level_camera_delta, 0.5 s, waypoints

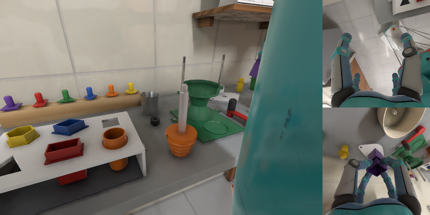R 386 70 566, -46 89 6, -87 -43 -26, 30, tips 0 -20 123, 21 0 124, 0 23 124, -22 0 123. L -342 -87 -31, 0 100 0, 56 0 83, 126, tips 0 73 123, 73 0 123, 0 -73 123, -73 0 123. Base. Head -56 25. Camera 242, 0 43 90, 100 0 0

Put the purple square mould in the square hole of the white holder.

R382477409509437493485t500508496i487500495m499488495r508500497 L500500500500500500500 B500500500
